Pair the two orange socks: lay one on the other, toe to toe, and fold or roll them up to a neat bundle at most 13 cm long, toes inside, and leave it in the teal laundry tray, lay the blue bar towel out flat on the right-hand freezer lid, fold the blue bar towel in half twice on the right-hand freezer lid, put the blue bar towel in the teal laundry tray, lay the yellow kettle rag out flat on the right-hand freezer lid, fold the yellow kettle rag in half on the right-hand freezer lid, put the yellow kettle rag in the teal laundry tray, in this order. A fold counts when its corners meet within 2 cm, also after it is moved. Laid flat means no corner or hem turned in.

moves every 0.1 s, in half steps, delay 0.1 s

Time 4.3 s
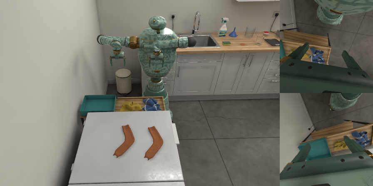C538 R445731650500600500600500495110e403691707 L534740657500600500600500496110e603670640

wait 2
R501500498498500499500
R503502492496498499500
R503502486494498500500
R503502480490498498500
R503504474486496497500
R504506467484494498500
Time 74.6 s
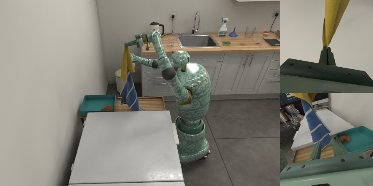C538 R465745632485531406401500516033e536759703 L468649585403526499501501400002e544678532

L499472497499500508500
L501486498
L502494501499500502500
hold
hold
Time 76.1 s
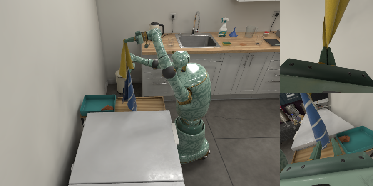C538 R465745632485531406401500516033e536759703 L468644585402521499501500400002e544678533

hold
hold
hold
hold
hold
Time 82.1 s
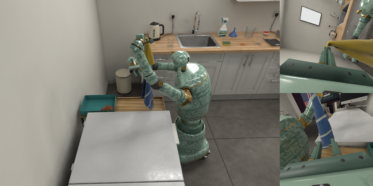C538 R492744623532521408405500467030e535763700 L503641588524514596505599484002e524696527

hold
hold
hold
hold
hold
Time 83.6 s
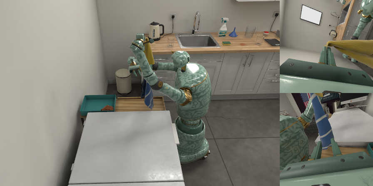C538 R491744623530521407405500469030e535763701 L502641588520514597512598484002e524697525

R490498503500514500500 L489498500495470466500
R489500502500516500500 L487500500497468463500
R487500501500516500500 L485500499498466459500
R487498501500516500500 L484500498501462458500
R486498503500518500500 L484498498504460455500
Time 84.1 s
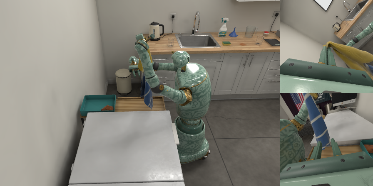C538 R488744624517521404401501483030e538766704 L498641588496515599548587489002e525699518

R486500503499520502500 L484498498506460453500
R484500503499520502500 L483498500509458452500
R484498503500520500500 L481498499513456452500
R484498503500520500500 L481498499516456450500
R484498503500520500500 L481500499520456452500
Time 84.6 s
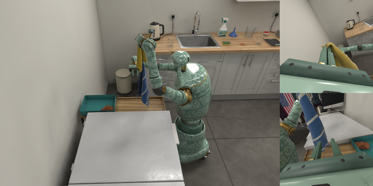C538 R483744624499521402400500501030e541768707 L493641588465516592579558520002e529698513

R483498505500520500500 L481500499524454451500
R486500503500516500500 L481500499527454455500
R490500503500512500500 L481498499529452455500
R496498500 L481498499533454457500
R500498500500502500500 L481498499536454460500e510482514
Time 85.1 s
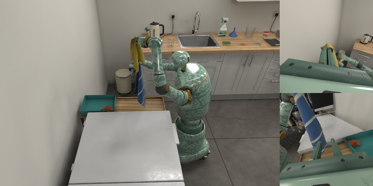C538 R480744625485521403401500515030e542770708 L487641588436518575577514562002e534693513

L479500499539452463500
L481500499540452466500
L483500500541454470500e506480525
L484498498542456473500e501482532
L481500499541458477500e503482533
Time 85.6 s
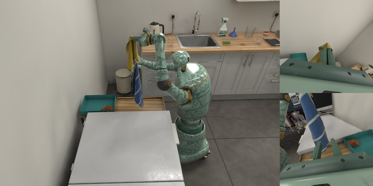C538 R480744625485521403401500515030e542770708 L482641588415518550543467584002e535688519

L483500500542458479500
L485498499540460483500
L487498500539462487500
L485500499538464489500
L487500500535466492500
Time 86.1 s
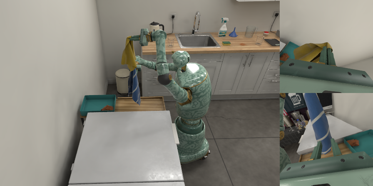C538 R480744625485521403401500515030e542770708 L477641588405520524504433574002e537683528

L489500500532470495500
L492498499527476497500
L496498499518484498500
hold
L501498498503498499500
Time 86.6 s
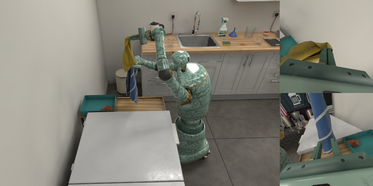C538 R480744625485521403401500515030e542770708 L474641588402521507487418556002e539681533

hold
L502500501
hold
hold
hold
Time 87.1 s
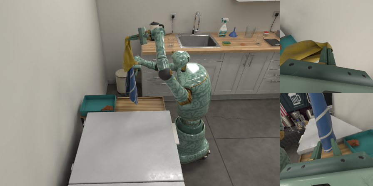C538 R480744625485521403401500515030e542770708 L474641588402521507486418555002e539681534

hold
hold
hold
hold
hold
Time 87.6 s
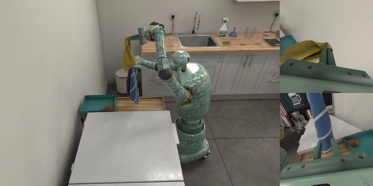C538 R480744625485521403401500515030e542770708 L474641588403521507486418556002e539681534

hold
hold
hold
hold
hold
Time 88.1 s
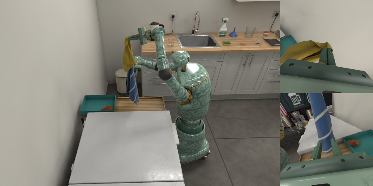C538 R480744625485521403401500515030e542770708 L474641588403521507486418556002e539681534

hold
hold
hold
hold
R501512498500500500507 L502496501470504502500
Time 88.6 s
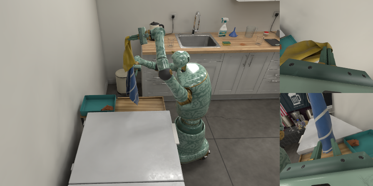C538 R480744625485521403401500515030e542770708 L474641588403521507486418556002e539681534

R500524496500500500515 L500494500438510505500
R500528494 L500494500426514505500
R500528494500498500507 L501494498424514504500
R502528494 L503494499425514502500
R502530494500498500508 L502494501427514503500
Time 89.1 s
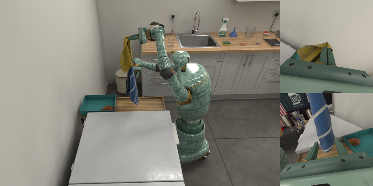C538 R479751624486521403401500515052e543773708 L474640588402521505496461592002e542678535

R500530494 L502494501424514504500
R500528494500500500507 L501494498424512504500
R500530496 L501494498425512502500
R500528496500500500508 L500494500425514502500
R500528496500498500500 L500494500425514500500
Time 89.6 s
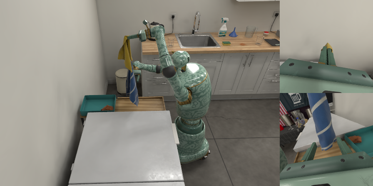C538 R479759623486521403401500514075e545778707 L473639588402521503508528596002e546677536

R500530494 L501494498423514500500
R500528496 L502494501423514501500
R500528496 L502494501425514502500
R500528494 L500494500423512500500
R500528494500498500500 L500494500425512500500
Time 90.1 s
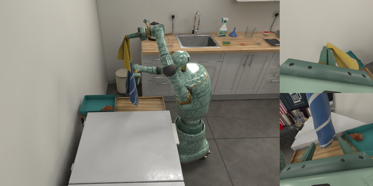C538 R479767621487521403401500513075e546781705 L473638588402521501518583554002e546676538

R501528496 L500494500428512499500
R501524496 L501496498437512498500
R501516496 L503496499458508499500
L502498501478504501500
R501500498 L502498501492502499500
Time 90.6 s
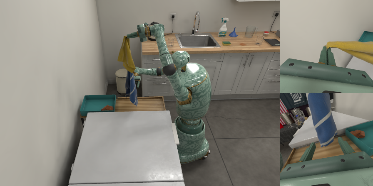C538 R479773620488521403401500512075e547783704 L473637588402521498521598503002e546676540

hold
hold
hold
hold
hold
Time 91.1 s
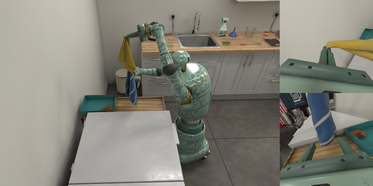C538 R478773620488521403401500512075e547783704 L473637588402521499521598501002e546676540

hold
hold
hold
hold
hold
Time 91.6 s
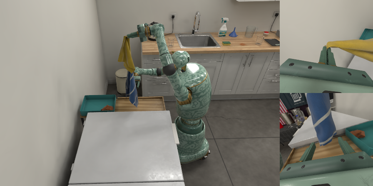C538 R478773620488521403401500512075e547783704 L473637588402521499521598501002e546676540

hold
hold
hold
hold
hold
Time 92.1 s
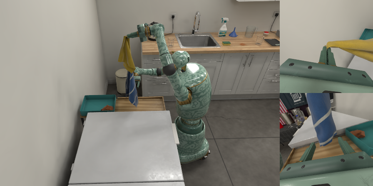C538 R478773620488521403401500512075e547783704 L473637588402521499521598501002e546676540

hold
hold
hold
hold
hold
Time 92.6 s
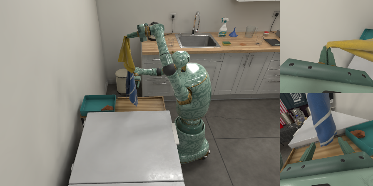C538 R478773620488521403401500512075e547783704 L473637588402521499521598501002e546676540

hold
hold
R512524491499496502492 L503490499
R522548480497492501485e512532485 L503482499
R528558476496490500500e515538482 L502478501
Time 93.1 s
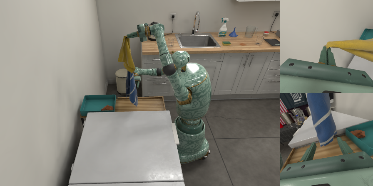C538 R480776619490520403401500510060e548787703 L473636587402521499521598501002e546676542

R527556478498490499493e514532484 L502478501499500502500
R526552475498490499500 L502478501
R522546470497492501500 L503482499
R515534459 L503488499
R510518448500498500500
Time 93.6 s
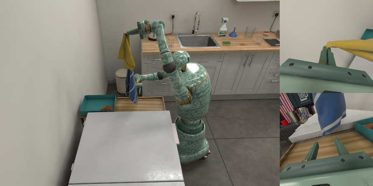C538 R486790612498518402400500502053e550794698 L473631588402521499521598500002e547675547

R507508441 L503496499
R506504438
R503500439
R502498443500500500497
R504496444
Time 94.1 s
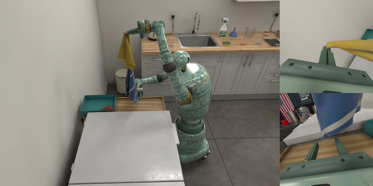C538 R487792596498518402400500502053e547795688 L473630588402521498521598500002e547675547

R503494446
R502492448
R503494452500500500483
R504496467
R500498487500502500484
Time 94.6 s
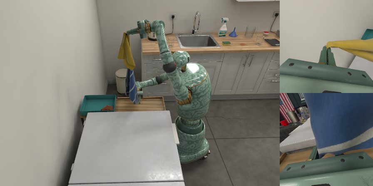C538 R487791582499517402400500501033e544795680 L473630588402521498521598501002e547675547

R501498496
R501498498500500500483
R501498496
hold
hold
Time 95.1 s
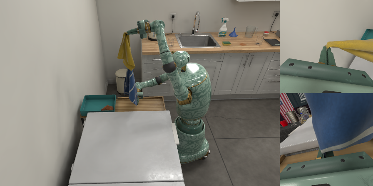C538 R487791581499518402400500502002e544795679 L473630588402521499521598501002e547675547

R501496503
hold
hold
hold
hold
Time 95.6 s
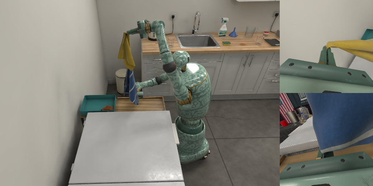C538 R487791581498518402400500502002e543794680 L473630588402521499521598501002e547675547

hold
hold
hold
hold
hold
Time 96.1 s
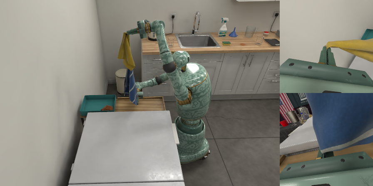C538 R487791581498518402400500502002e543794680 L473630588402521499521598501002e547675547

R504500512502500501500 L500502487499500497500
R506500525506500500500 L498506471499502497500
R506500536509502499500 L497508461500504496500
R506500541509502499500 L495510456500504494500
R510500548509502499500 L495512451500502494500
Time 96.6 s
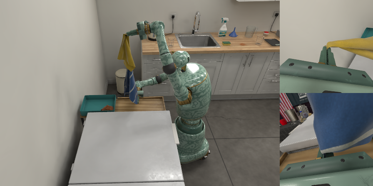C538 R488791587497522402400500503002e545793686 L472632581403523500523597500002e546676540

R510496553509502499500 L495516445500502494500
R511492562511502500500 L494520436498502493500e489518443
R511490568511502500500 L494524430499504491500
R511484574511502498500 L492532423499504491500
R513478581511502498500 L491538416499504491500
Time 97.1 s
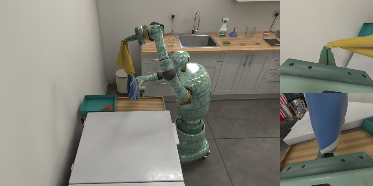C538 R491789603495531405400501505002e549789701 L470637565404529503529596499002e544680524

R513472586513502499500 L491546409499504491500
R512464590513502499500 L491554407499504491500
R512452594513502499500e521458559 L493566404500504489500e490558417
R512444596513502499500 L493574404500504489500e489568419
R509436593513502499500 L493582404499504491500
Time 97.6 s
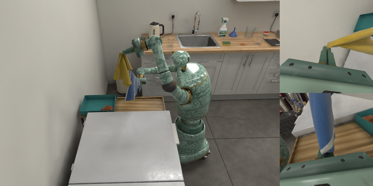C538 R494780627493542410400501508002e555779717 L467652541407537506537593497002e541694503

R508428588513502499500 L495588409499504491500
R508422582515502499500 L497596416500504489500e506582432
R505418574515504499500 L498600425500504489500
R502416565513504499500 L499602434500504489500
R501418556511504498500 L502598443499504491500
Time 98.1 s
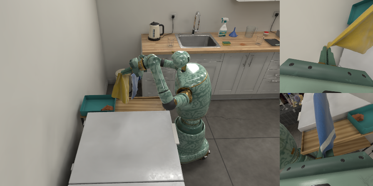C538 R496760648491554416401501512002e557762727 L465677519411544509544590494002e544715484

R502420548513502500500 L503594452499504491500
R501426539513502500500 L502590460500504489500
R500430530511504500500 L504586467500504489500
R497436525511504500500 L504580472499504491500
R499442519511504500500 L506572479498504493500
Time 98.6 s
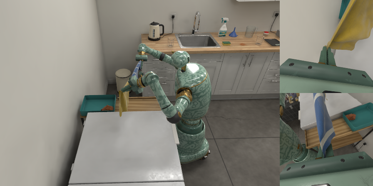C538 R496740659489562423401501515002e555746727 L465702507415551512551586492002e552731475

R498448516511504500500 L504564482500502494500
R498456512509504499500 L505556487500502494500
R498460510508502501500 L504550489500504494500
R499466508506502500500 L502544490500502494500
R500472506504502500500 L503534492500502496500
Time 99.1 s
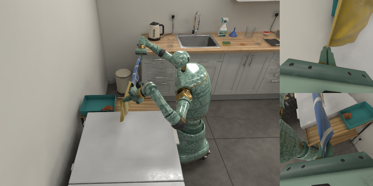C538 R496728663488569429401500517002e553735725 L466718504418556515555583490002e558738472

R500482504502502501500 L501518496
hold
hold
hold
hold
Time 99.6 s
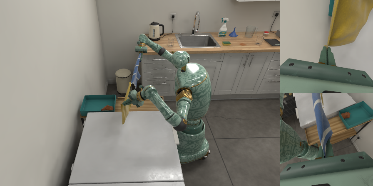C538 R496725663487571431402500518002e553733724 L466722503419557515556582490002e559739471

B499501501
B495506504
B489514508
B482523514
B476530519
